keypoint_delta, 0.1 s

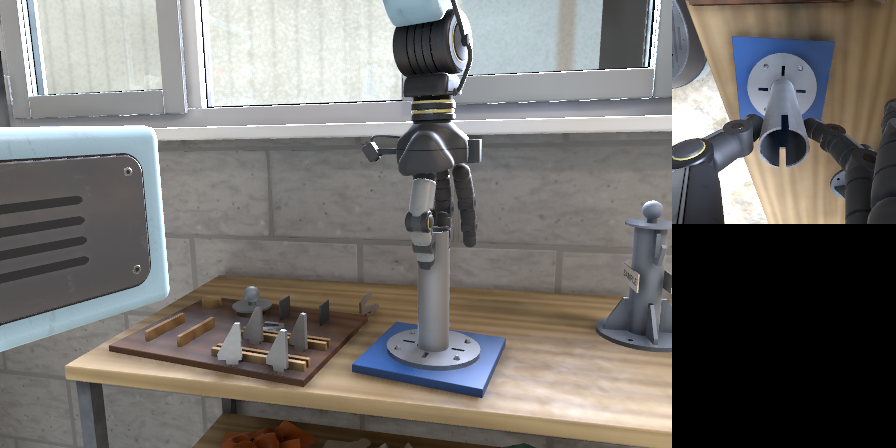R 135 171 736, 1 100 0, 45 -1 89, 38, tips 0 -32 175, 30 108 170, 0 29 178, -30 95 176. Camera 340, 0 18 98, 100 2 0

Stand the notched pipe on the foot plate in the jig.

R500501500505499511495500489t500499500i500500500m500501501r500500500
